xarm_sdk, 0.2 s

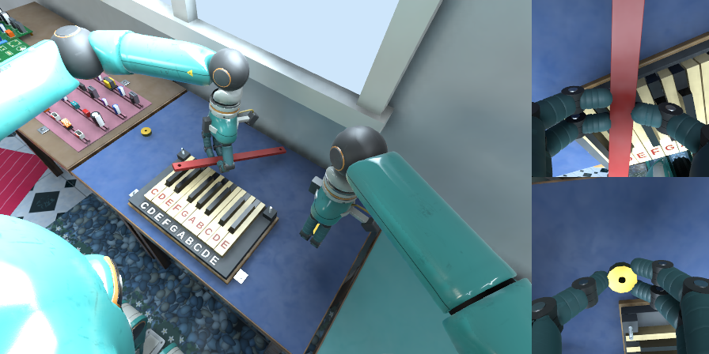R 471 -244 96, -1 0 -100, -100 3 1, 18, tips 0 -18 145, 12 17 146, -12 16 146. L 483 36 74, -19 4 -98, -46 -89 5, 14, tips 0 17 129, 12 -14 131, -12 -14 130. Base. Camera 188 -275 619, 50 29 -82, 59 -81 7
right.set_servo_cartesian([471.3, -244.4, 96.2, 179.5, 0.0, -91.9])
right.set_gripper_position(120)
right.move_thumb(0.0, -18.1, 144.8)
right.move_index(11.5, 17.3, 146.5)
right.move_middle(-11.5, 16.3, 145.8)
left.set_servo_cartesian([483.1, 36.2, 73.6, 177.0, 10.8, -27.7])
left.set_gripper_position(95)
left.move_thumb(0.0, 17.2, 128.7)
left.move_index(11.5, -14.0, 130.6)
left.move_middle(-11.5, -13.8, 130.1)
base.move(0.0, 0.0, 0.0)

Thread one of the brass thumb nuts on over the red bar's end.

right.set_servo_cartesian([471.2, -244.3, 96.4, 179.5, 0.0, -91.9])
right.set_gripper_position(16)
right.move_thumb(0.0, -5.4, 139.8)
right.move_index(11.5, 4.6, 141.9)
right.move_middle(-11.5, 7.8, 142.8)
left.set_servo_cartesian([478.8, 38.2, 80.5, 178.0, 7.2, -44.1])
left.set_gripper_position(3)
left.move_thumb(0.0, 4.6, 121.5)
left.move_index(11.5, -2.1, 124.2)
left.move_middle(-11.5, -2.9, 124.5)
